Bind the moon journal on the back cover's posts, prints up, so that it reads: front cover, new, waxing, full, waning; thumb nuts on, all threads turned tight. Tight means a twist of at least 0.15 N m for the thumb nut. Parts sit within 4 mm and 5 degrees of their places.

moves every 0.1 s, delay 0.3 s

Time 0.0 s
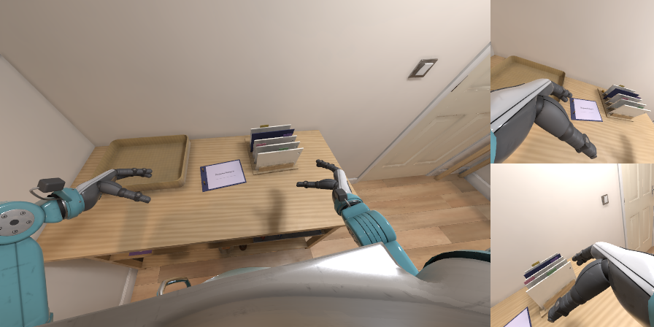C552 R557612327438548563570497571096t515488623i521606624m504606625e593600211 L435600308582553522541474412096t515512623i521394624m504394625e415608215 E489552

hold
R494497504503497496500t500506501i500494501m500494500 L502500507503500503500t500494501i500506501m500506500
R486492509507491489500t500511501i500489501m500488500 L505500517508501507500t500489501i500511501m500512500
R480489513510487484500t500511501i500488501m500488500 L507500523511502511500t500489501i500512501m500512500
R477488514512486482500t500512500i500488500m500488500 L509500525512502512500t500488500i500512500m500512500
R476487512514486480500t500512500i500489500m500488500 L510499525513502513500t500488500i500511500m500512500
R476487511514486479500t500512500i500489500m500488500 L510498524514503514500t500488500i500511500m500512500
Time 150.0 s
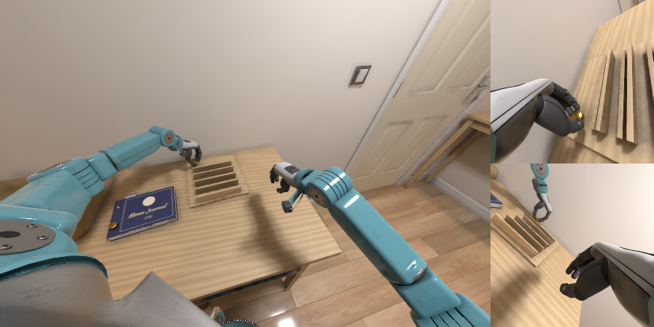C542 R531608342490596527466471589021t515528624i521565626m504565625e586590252 L443629398500600500458500409018t516470624i524437625m506438625e406570310 E528542

L531485474499493500500t500487496
L537491470499491500500t500485496i498507498m500508497
L541495467500489500500
L544499465500488499500
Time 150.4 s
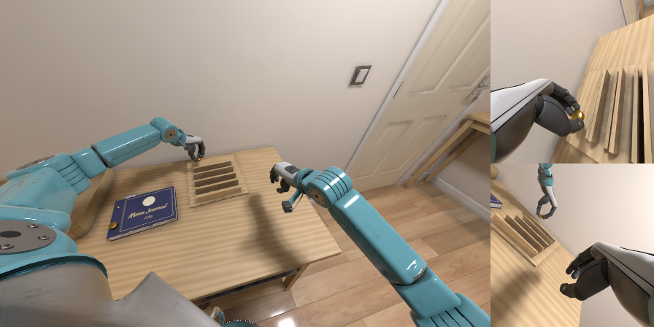C542 R531608342490596527466471589021t515528624i521565626m504565625e586590252 L452619391500600500463500407018t515470624i524437625m506438625e402566309 E528542

L545500465499488499500e517516507
L544500465499488500500
L544500465500488500500
L535500472500491500500
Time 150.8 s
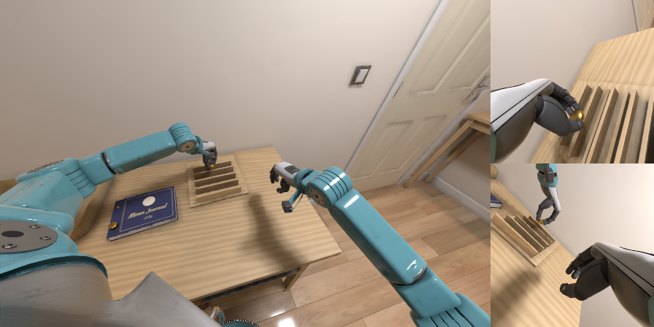C542 R531608342490596527466471589021t515528624i521565626m504565625e586590252 L467617378500600500476501403018t515470624i523437625m506438626e403569309 E528542

L517499486
L504500497499499500500
hold
hold
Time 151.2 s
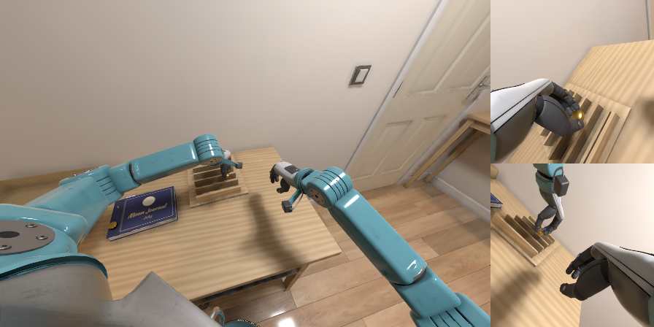C542 R531608342490596527466471589021t515528624i521565626m504565625e586590252 L485617364500600501493501400018t515470624i523437625m506438626e414578312 E528542

hold
B499501501
B497506509
B492514523
B486524538
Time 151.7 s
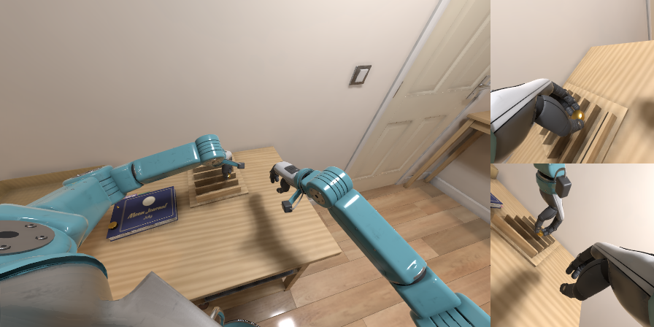C542 R531608342490596527466471589021t515528624i521565626m504565625e586590252 L485617364500600500493500400018t515470624i523437625m506438626e415578313 E528542

B480532552
B476537561
B474540566
L500499499 B473541567
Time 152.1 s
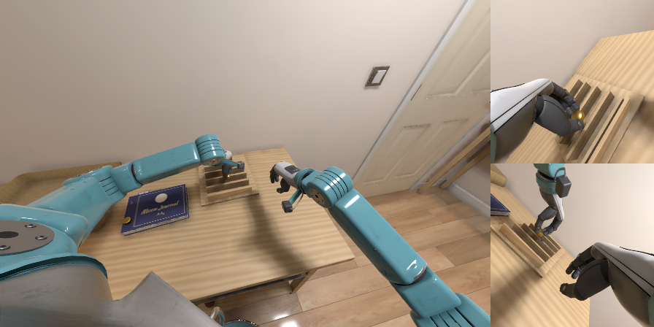C542 R530608342490596527466471589021t515528624i521565626m504565625e585590251 L485617364500600500493500400018t515470624i523437625m506438626e414578312 E528542

B475539565
B478534557
B483527546
B488519532
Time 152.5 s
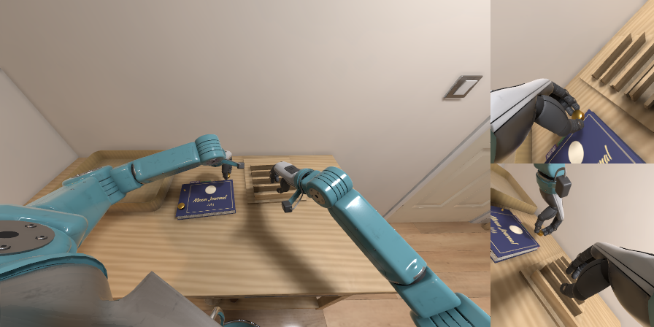C542 R531608342490596527466471589021t515528624i521565626m504565625e586590251 L485617364500600500493500400018t515470624i523437625m506438626e415578312 E528542

B494510517
hold
hold
hold
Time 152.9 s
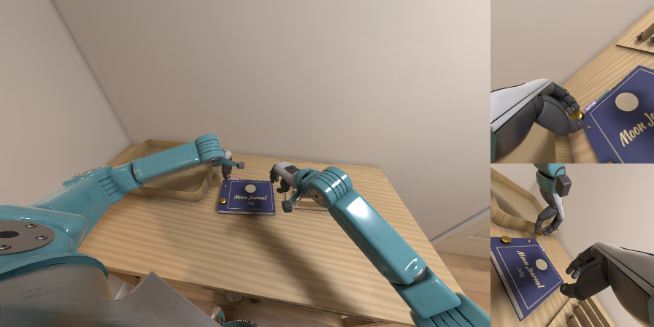C542 R531608342490596527466471589021t515528624i521565626m504565625e586590252 L486617364501600500493500400018t515470624i523437625m506438626e416578313 E528542

hold
hold
hold
R500502500 L501502500
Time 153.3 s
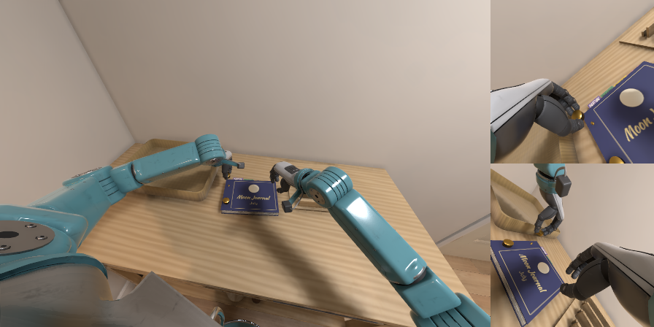C542 R531608342490596527466471589021t515528624i521565626m504565625e585590252 L485617364500600500493500400018t515470624i523437625m506438626e415578313 E528542

R498511503500496500500 L501511499
R496521506500493501500 L501521498
R490528507500494501500 L502523498
R483530506500496500500 L502519499
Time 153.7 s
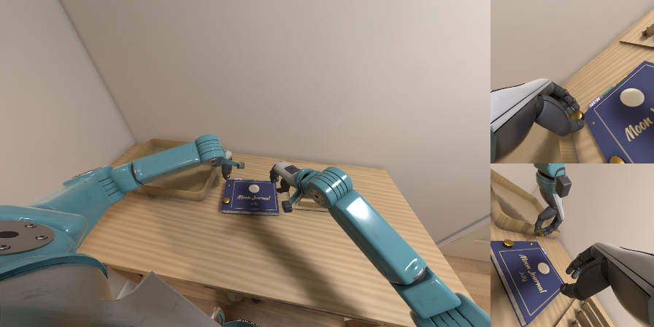C542 R531608342490596527466471589021t515528624i521565626m504565625e586590252 L485617364500600500493500400018t515470624i523437625m506438626e415578313 E528542

R480529504 L500511499
R483526503
R489523501
R495519500
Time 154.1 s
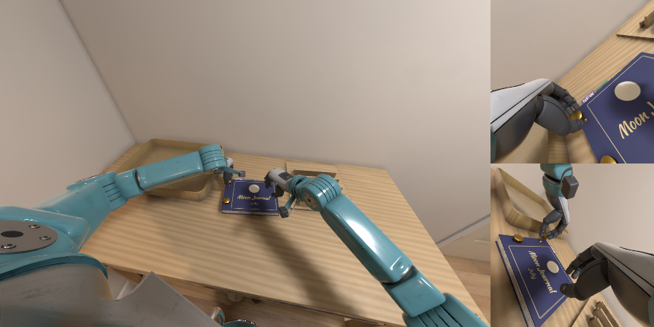C542 R526619344487596526458471586021t515528624i521565626m504565625e582592252 L486626363500600500493500400018t515470624i523437625m506438626e416582311 E528542

R498511500
hold
hold
hold
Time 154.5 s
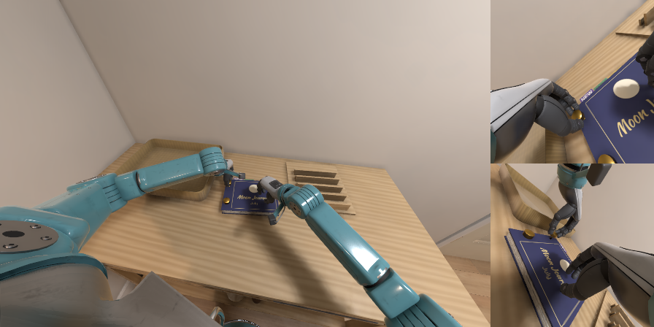C542 R521629345487596526458471586021t515528624i521565626m504565625e577595251 L486627363500600500493500400018t515470624i523437625m506438626e416582310 E528542

hold
Rt500501500
R501500500 L501500501
hold
L501500500
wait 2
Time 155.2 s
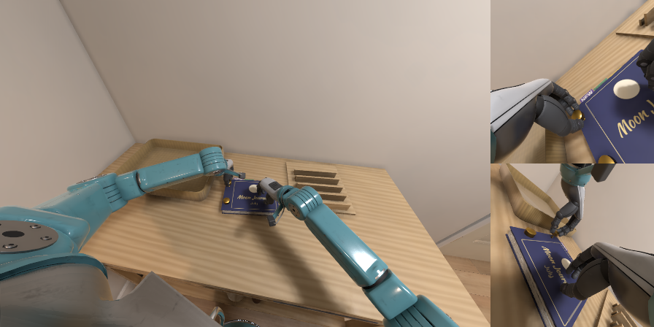C542 R521630345487596526458471586021t515529624i521565626m504565625e577595251 L486627363500600500493500400018t515470624i523437625m506438626e416582311 E528542

R500501500
R500504500
R500505500
R500505500t500499500
hold
R500505500500500500500
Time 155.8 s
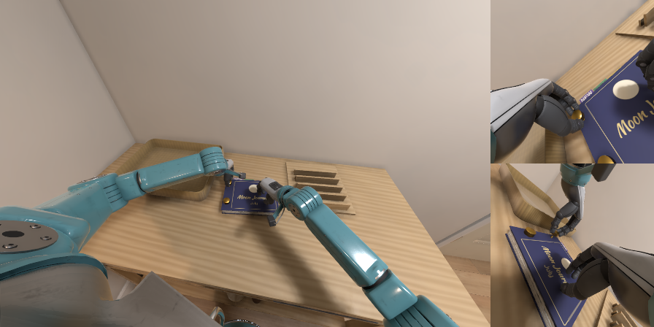C542 R521630345487596526458471586020t515530624i521565626m504565625e577595251 L486627363500600500493500400018t515470624i523437625m506438626e416582311 E528542

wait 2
R500506500t500498501 L501502501
R500508500 L501504501500500501500
R500510500 L501504500
R500512500 L500504500
R500514500 L500505501
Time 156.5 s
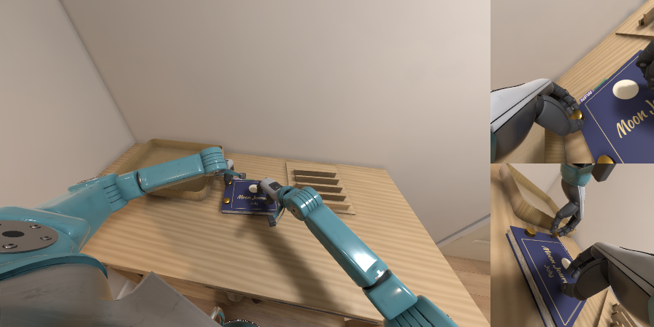C542 R521630345487596526458471586020t515530624i521565626m504565625e577595251 L487627363500600500493500400018t515470624i523437625m506438626e416582311 E528542

R500515500t501497501 L500504501
R500516501t501496501 L501504501
R500517501 L500504501
R500518501t501495501 Lm500509496
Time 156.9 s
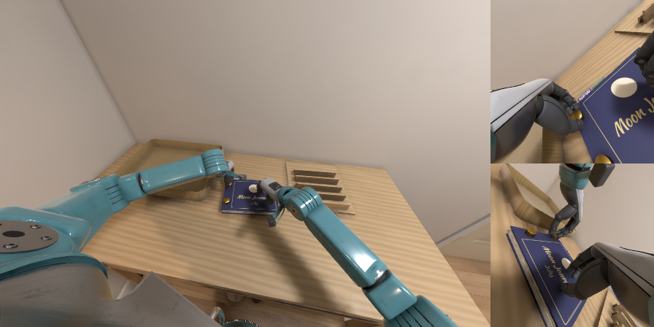C542 R521630346487595527458470586019t514530624i521565626m504565625e576595252 L487629363499600500493500400018t515470624i523437625m506438626e417583311 E528542

hold
Rt502495502
Rt502494502
L501501501500504500500t501485495i499508497m499510495
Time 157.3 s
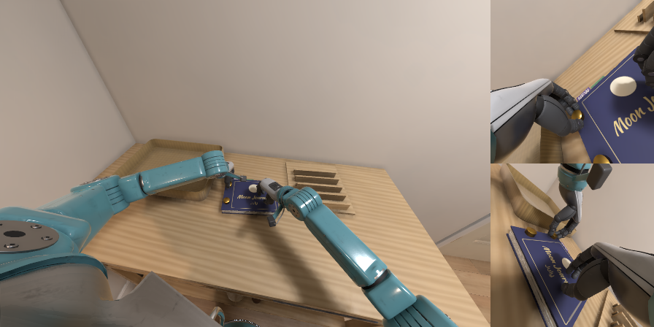C542 R521630346487595527458470586019t514531623i521565626m504565625e576595252 L487630363500600500493500400018t515470624i523437625m506437626e417583311 E528542

Rt502494502 L501501501500521500500t501484495i499509497m499511495
Rt502493503 L500500501500539500500
L500500500499547500500t501483495
Rt503493503 L500500500499547500500e482473503
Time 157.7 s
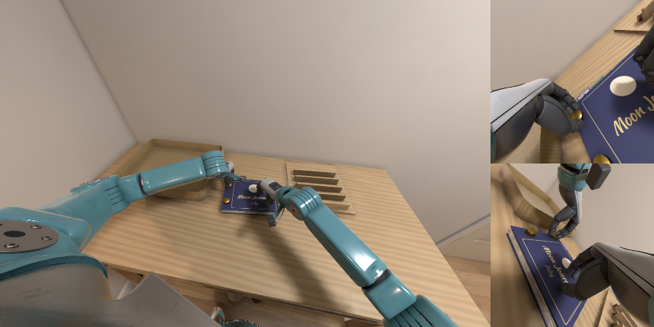C542 R521630346487596526458470586019t514530623i521565626m504565625e576595252 L487630363499600500491500400017t515469624i523437625m506437625e416583311 E528542

R501519500 L500500501499545499500
Rt503493502 L500500501499542499500
L500500501499541499500
Rt503492501 L500500502500541499500
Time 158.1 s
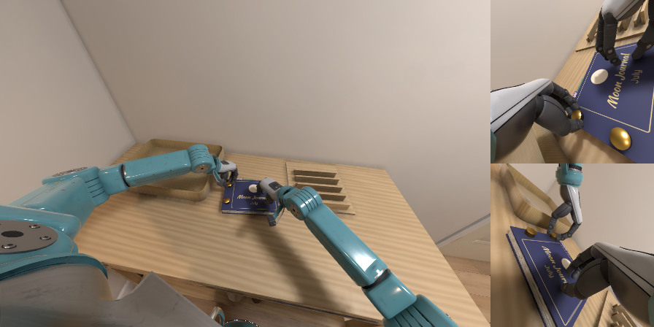C542 R521630346487596527458470586020t514530624i521565626m504565625e576595252 L487630363498600500442499419017t514469624i524437625m506437625e408574311 E528542

L500500502500543500500
Rt503491501 L500500502500547500500
L500500501499545500500
L500500501499528500500
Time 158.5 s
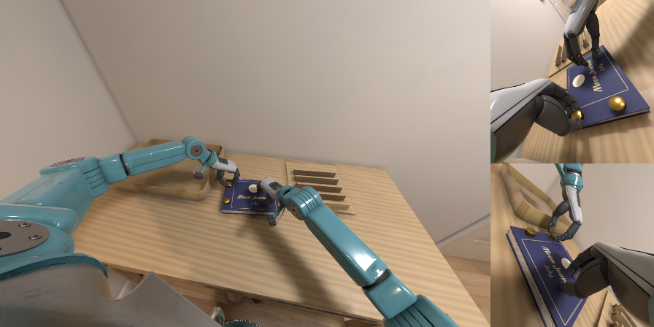C542 R521630346487596527458470586019t515530625i521565626m504565625e576595252 L486630363499600500403500475017t514469624i524437625m506437625e410571314 E528542

Rt502491502 L500500501500510500500
Rt502491502
L500500501
Rt502490503 L500501501500500500500
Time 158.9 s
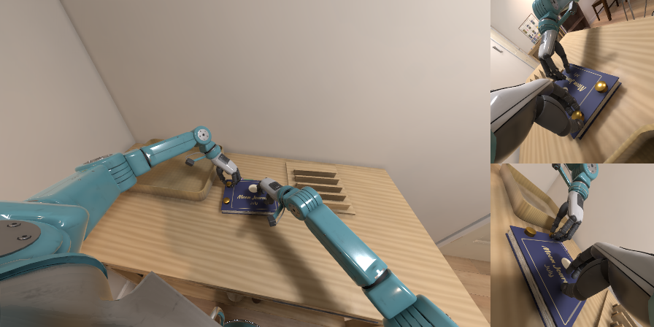C542 R521630346487596527458470586020t515530624i521565626m504565625e576595252 L486630363500600500405500531017t514470624i524438625m506438625e421573320 E528542

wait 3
Rt502489502 Lt502486496i499506498m500508497
L501500501t501495499i500502500m500503499
Lt500501500i500499500m500499500
L501500500t500501500m500499500
L505501492t500501500i500498500m500498500
L509503488t500501500i500497500m500497500
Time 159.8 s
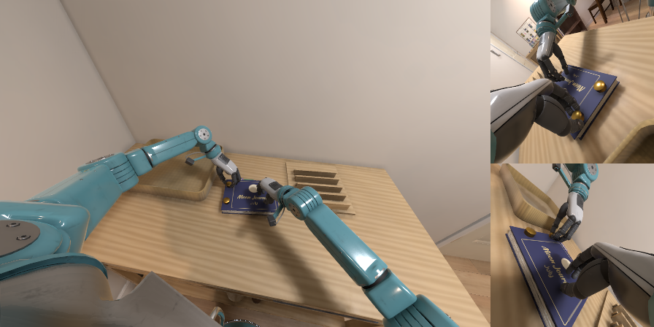C542 R521630346487595527458470586020t515530625i521565626m504565625e576595252 L486630363500600500406500533018t514470625i524438625m506438625e422573320 E528542

Rt502489501 L511503503t501502499i500494500m500494500
L510503521t502498499
Rt503488501 L497503525t499496498
Rt503488502 L482502515t498493498m501498500
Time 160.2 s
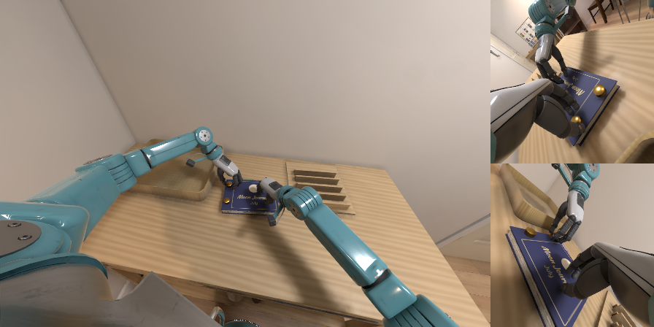C542 R521630346487595527458470586020t515530625i521565626m504565625e577595252 L488630360500600501406500533028t513479625i524436625m506436625e421573319 E528542

R501519499 L477501496t499496499i500499500
Rt502488503 L486501480t500499501
L503503479t500500501i500504500
L518503488m500503499
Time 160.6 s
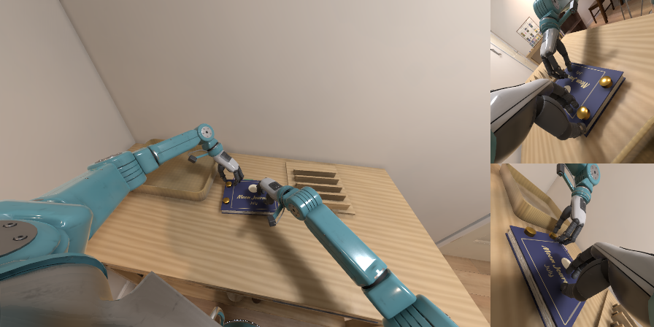C542 R521630346487595527458470586020t516530623i521565626m504565625e576595252 L486630367500600500406500533031t515477624i524431625m506431625e425573321 E528542

Rt502487503 L522502507
L514502523
L496501526
L482501516500500500500t494494499
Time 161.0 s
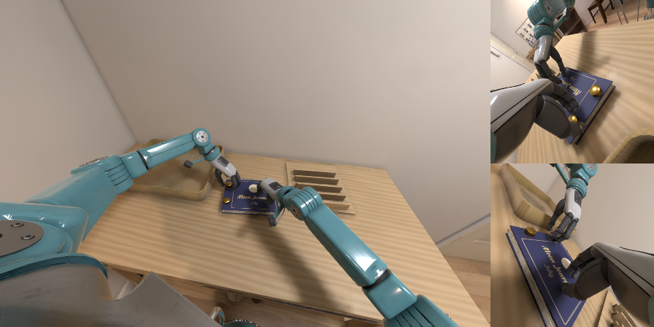C542 R521630346487595527458470586020t515530624i521565626m504565625e577595252 L487630360500600501406500533031t515476625i524430625m507429625e420574318 E528542

L478502496e479494494
L486502480t499499500
L503502478
L518503487t501501500
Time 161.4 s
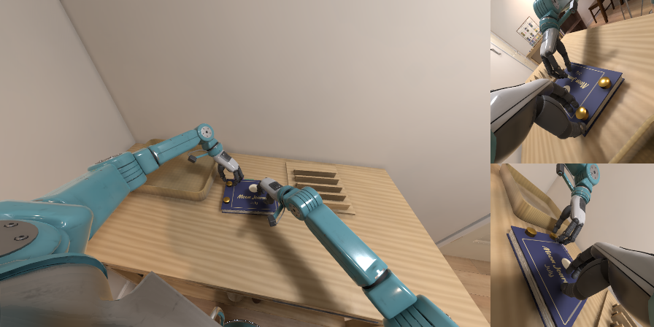C542 R521630346487595527458470586020t515530624i521565626m504565625e576595252 L486630367500600500406500533032t515477625i524430626m506430625e425574321 E528542

Rt502486502 L522502508
L514501524
L495501525
Rt503485503 L481501516t493496499
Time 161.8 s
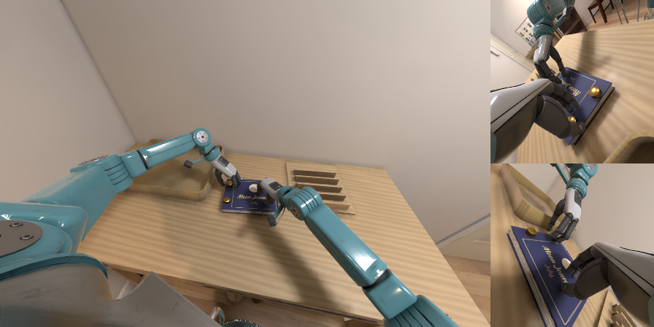C542 R521630346487595527458470586020t515530624i521565626m504565625e577595252 L487630360500600501405499533031t515476625i524430626m506430625e420573319 E528542

L478501496
Rt503485503 L486501480t499499500
L502503478
L518503488t501500500m501505499
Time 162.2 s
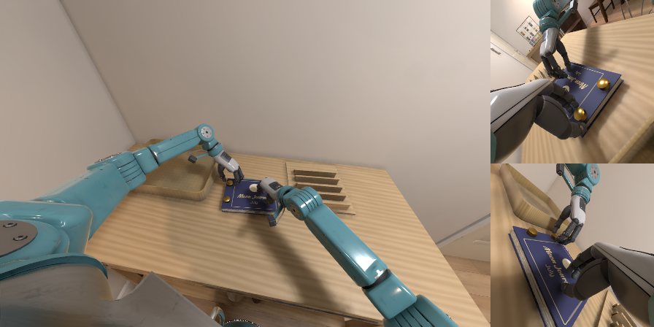C542 R521630346487595527458470586019t515530624i521565626m504565625e576595252 L486630367500600500406500533033t516477624i524430626m506430625e425573321 E528542

L523502507t501500500m500502500
Rt504484502 L514501523
L495501525
L481501516t494497500
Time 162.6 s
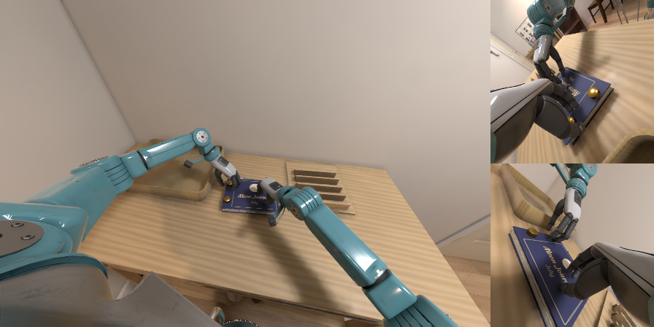C542 R521630346487595527458470586019t514531624i521565626m504565625e577595252 L487630360500600500405500533032t514476624i524430626m506430625e420574318 E528542

L478502495t497497500e479495494
Rt504484503 L485501481t499499500
L498502487
L510503501
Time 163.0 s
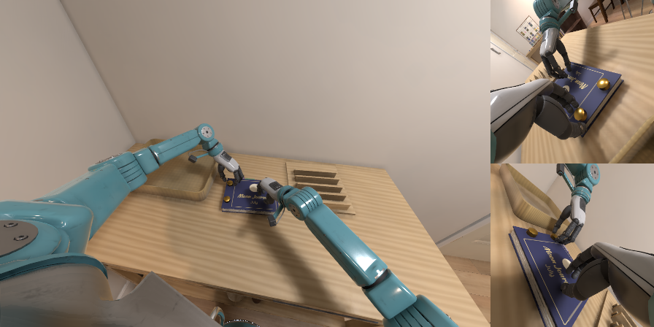C542 R521630346487595527458470586020t515530624i521565626m504565625e576595252 L486630367500600500406500533032t516477624i524430626m506430625e425574321 E528542

Rt503483503 L511502506m500504499
hold
Lm501500500
L500501502m500499500
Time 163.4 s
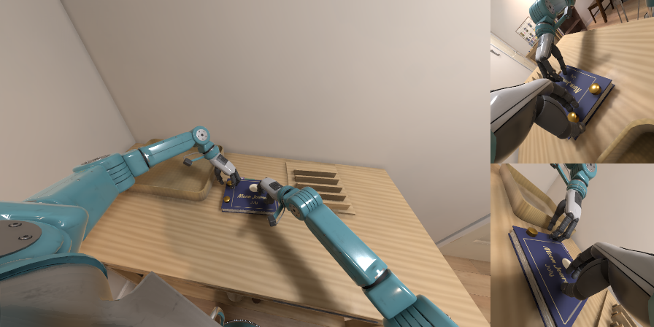C542 R521630346487595527458470586019t515531624i521565626m504565625e577595252 L485630362500600501406500533032t515476625i524430626m506428626e421573319 E528542

hold
L502501501
Rt503483502 L505502496
L510503493
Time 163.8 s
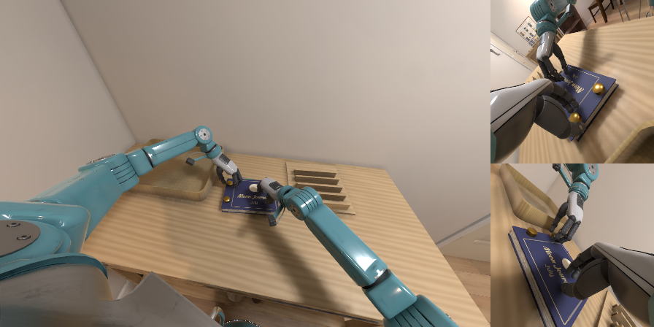C542 R521630346487595527458470586019t515530624i521565626m504565625e577595252 L487630363500600500406500533031t515476624i524430626m507430625e422573320 E528542

Rt503482502 L511503507500499500500
L509502523500498500500
L496501525500497499500t498496499
L482501514t497494499
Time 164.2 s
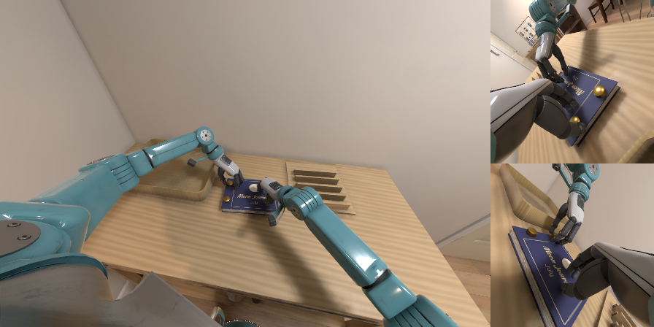C542 R521630346487595527458470586020t515530624i521565626m504565625e577595252 L489630362499600500406499533033t515478625i524430626m506430625e422574320 E528542

Rt503483503 L477501495500498500500t499498500
R500519498 L487501479500497500500
L504502479500497501500i500505499
L519502488499498501500i500503499m501504499
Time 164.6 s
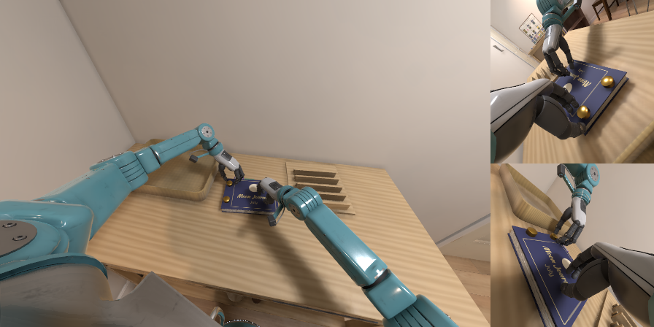C542 R521630346487595527458470586020t516530623i521565626m504565625e576595252 L487630368500600500404500530032t515477624i524430626m506430625e426574321 E528542

L522502508499498500500t501500500
L512501524500498499500m500501500
L494501525500497499500t497497499i500499500e511495507
L481501514t495494499
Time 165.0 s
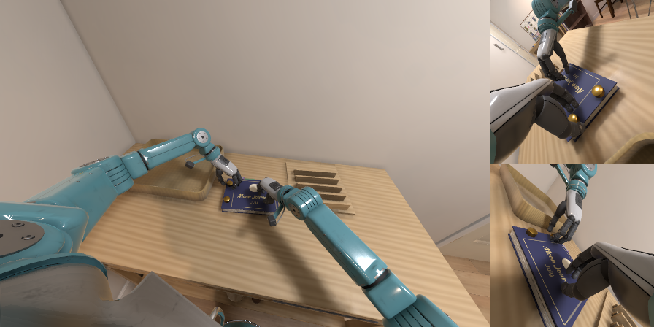C542 R521630346487595527458470586020t515530624i521565626m504565625e577595252 L488630361499600500403499526031t515476625i524431625m506429625e420574318 E528542

L479501494500497500500
L489502478t500499500
L506503479500498501500i500505500
L520503489499498501500
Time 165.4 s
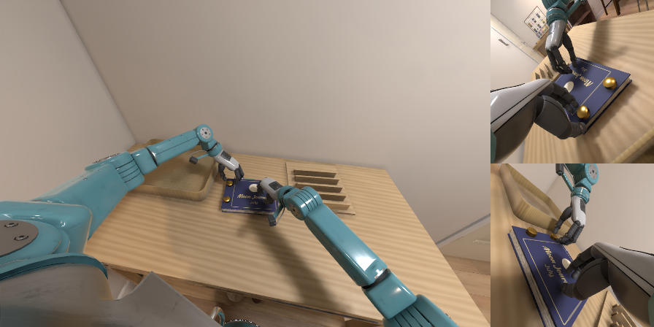C542 R521630346487595527458470586020t516530624i521565626m504565625e576595252 L486630369500600500403500522032t515477624i524430625m506430625e424573320 E528542

L521501510500497500500i500501500
L510501525500497499500
L493500524500498499500
L480501512500498499500t495494499
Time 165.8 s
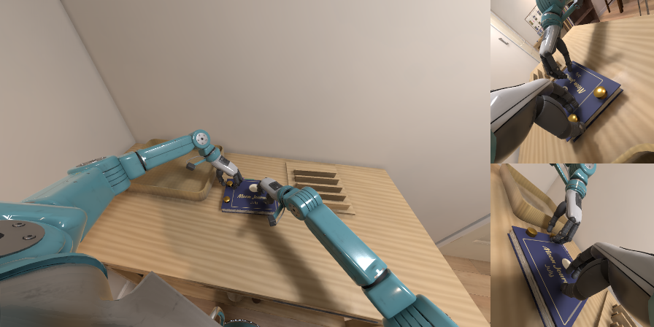C542 R521630346487595527458470586020t515530624i521565626m504565625e577595252 L488631361499600500402499519031t515476624i524430626m506430625e419574318 E528542

L479501492500497500500
L490501477t500499500
L508502479500498501500
Rt502483503 L521503491499498501500t501500500i500503500
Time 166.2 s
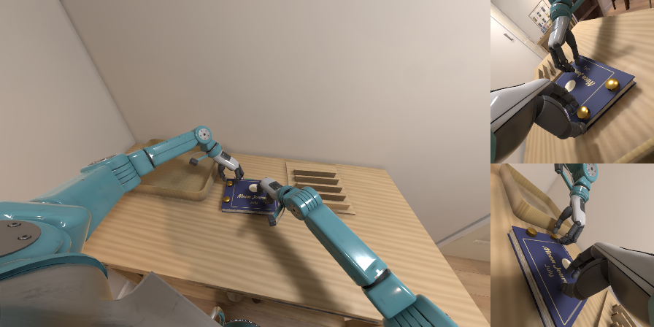C542 R521630346487595527458470586020t516530624i521565626m504565625e576595252 L486631368500600500401500515031t515477624i524430625m506430625e421574319 E528542

L520502512499498500500i500501500e518501509
L509501526500498500500
L491501524500497499500t496497500
Rt503482502 L479501511500497499500t494494499
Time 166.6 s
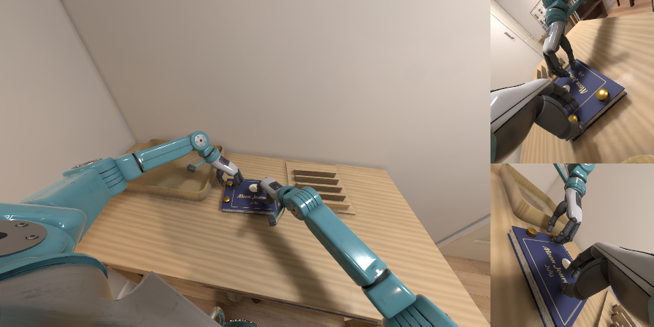C542 R521630346487595527458470586020t515530624i521565626m504565625e576595252 L487630362500600501401500512031t515476624i524430625m506429626e417574317 E528542

L480502490t498497500
L492501478500498500500t500499500
L503502487500498501500t501500500
L510503503499498500500
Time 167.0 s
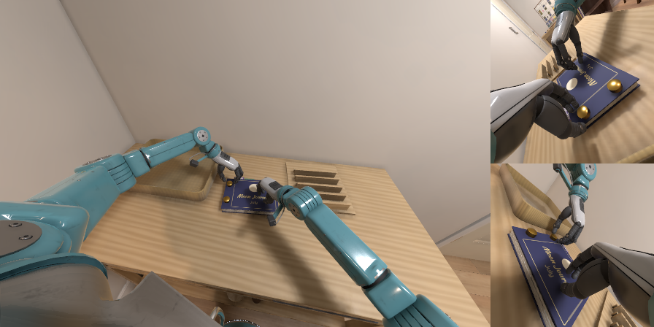C542 R521630346487595527458470586020t515530625i521565626m504565625e576595252 L486630368500600500400500507032t515477625i524430625m506430625e419573318 E528542

L509502509m501504499
Lm500501500
hold
hold
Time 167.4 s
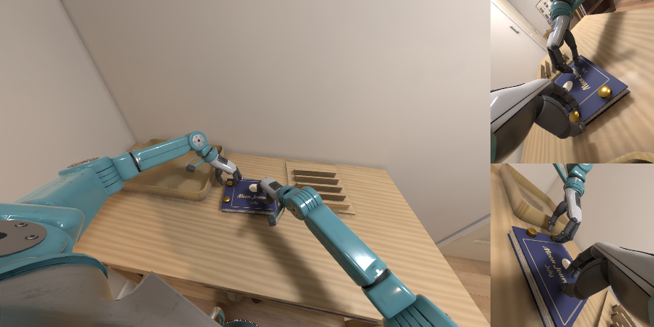C542 R521630346487595527458470586020t515530624i521565626m504565625e576595252 L486631364500600500400500504031t515476624i524430625m506429626e415573316 E528542

Rt503482502
hold
L500503503
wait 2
L500501502
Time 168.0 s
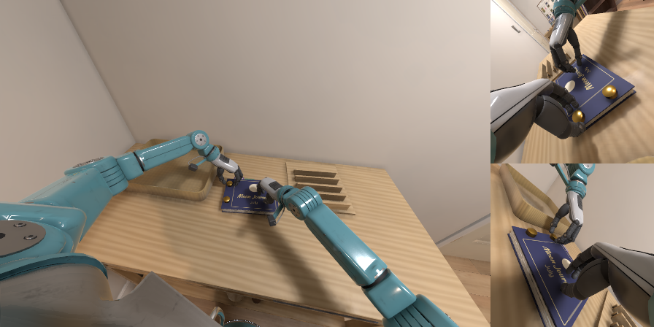C542 R521630346487595527458470586020t515530624i521565626m504565625e576595252 L487630365500600500400500504031t515476624i524430625m506430626e417574317 E528542

hold
L500501501
L506502494
Rt503483502 L511502489500499501500
L510502503500498500500
L504501521500497500500
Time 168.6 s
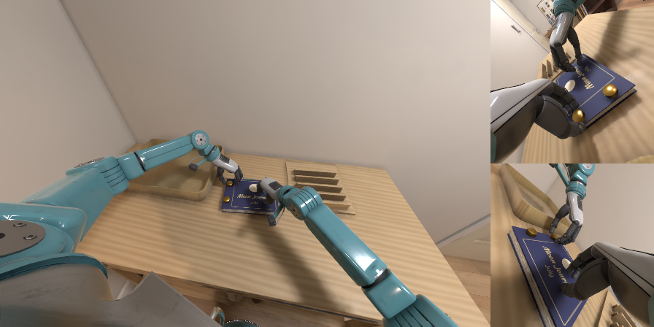C542 R521630346487595527458470586020t515530624i521565626m504565625e576595252 L487631365500600500400500504031t515476624i524430625m506430626e417574317 E528542

L490501522500497500500t499495499
L478501510500497500500t497493499
L480501491500496500500
L493501477500496500500t500499500
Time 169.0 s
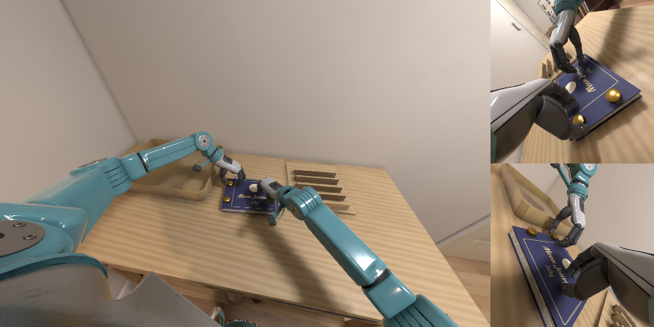C542 R521630346487595527458470586020t515530624i521565626m504565625e577595252 L490631365500600500400500502036t518482625i524430625m506430626e419574318 E528542

L510502480499497500500t500501500
L522503493499497500500i499504499e508502504
L519502513500497500500i500501500e518502510
L506501527500497500500
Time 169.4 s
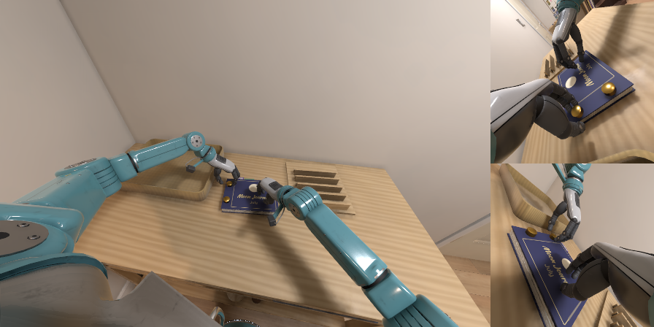C542 R521630346487595527458470586020t516530624i521565626m504565625e576595252 L484631364500600501400500495033t515475624i524427626m506428626e412573314 E528542

L489500523500496499500t497496500
Rt502483503 L478500508500496499500t496493499
L481501488500497500500t499497500
L495502475500497500500i500499500
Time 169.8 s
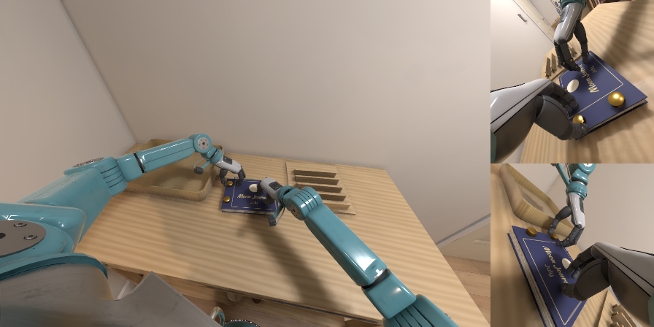C542 R521630346487595527458470586020t515530623i521565626m504565625e576595252 L490631367499600500400499491037t518482625i524431625m506430626e417574317 E528542

L512503481499497501500i500505499
Rt502484502 L523503496499497501500
L518501516500497500500i500501500
L503501527500496500500t500501500
